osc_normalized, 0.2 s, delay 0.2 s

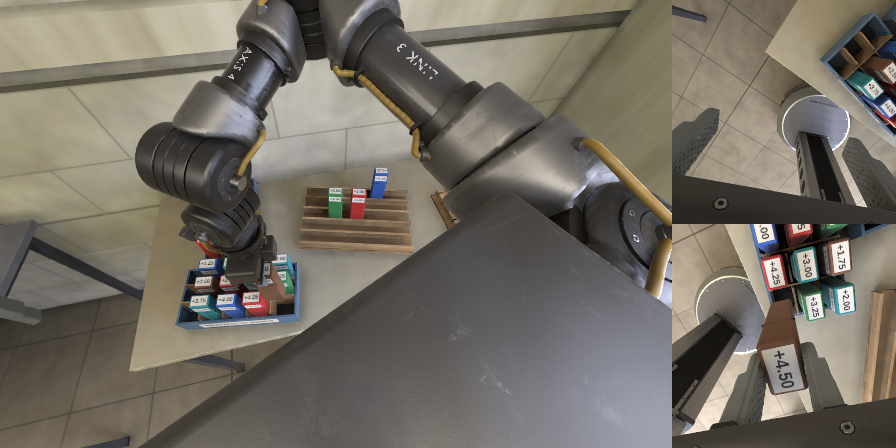R 352 -32 1139, 0 0 -100, 86 -50 0, 31. L 430 330 1238, 0 0 -100, 0 -100 0, 110. Base. Head -35 57. Camera 107 -40 1620, 44 -31 -84, -57 -82 0

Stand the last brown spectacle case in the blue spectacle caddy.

[0.000, -0.001, -0.320, 0.000, 0.000, 0.000, 0.54, 0.000, 0.000, 0.000, 0.000, 0.000, 0.000, -1.00, 0.000, 0.000, 0.000, 0.000, 0.000]
